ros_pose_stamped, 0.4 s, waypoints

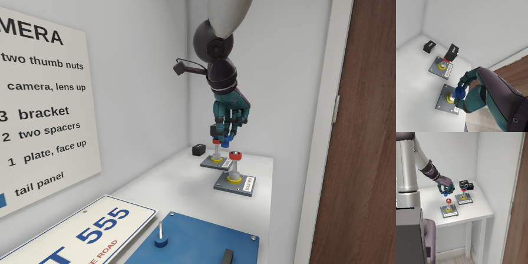R 458 -163 140, 0 0 -100, 6 -100 0, 29, tips 15 24 124, 24 68 125, 6 68 125, -10 41 57, -21 41 52. Base. Camera 241 272 259, 56 -80 -22, -82 -58 1
pose: {position: {x: 0.4578, y: -0.1626, z: 0.1405}, orientation: {x: -1.000, y: -0.029, z: -0.002, w: 0.001}}
gripper: {position: 0.0291}
thumb: {thumb_x: 0.0151, thumb_y: 0.0237, thumb_z: 0.1243}
index: {index_x: 0.0237, index_y: 0.0676, index_z: 0.1249}
middle: {middle_x: 0.0059, middle_y: 0.0680, middle_z: 0.1251}
ring: {ring_x: -0.0098, ring_y: 0.0411, ring_z: 0.0569}
little: {little_x: -0.0213, little_y: 0.0407, little_z: 0.0516}
base: {forward: 0.0000, left: 0.0000, turn_left: 0.000}

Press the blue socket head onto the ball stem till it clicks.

pose: {position: {x: 0.4349, y: -0.1788, z: 0.1365}, orientation: {x: -1.000, y: 0.004, z: -0.002, w: 0.001}}
gripper: {position: 0.0149}
thumb: {thumb_x: 0.0161, thumb_y: 0.0372, thumb_z: 0.1213}
index: {index_x: 0.0230, index_y: 0.0620, index_z: 0.1234}
middle: {middle_x: 0.0056, middle_y: 0.0605, middle_z: 0.1223}
ring: {ring_x: -0.0106, ring_y: 0.0436, ring_z: 0.0554}
little: {little_x: -0.0215, little_y: 0.0421, little_z: 0.0510}
base: {forward: -0.0005, left: -0.0004, turn_left: 0.000}
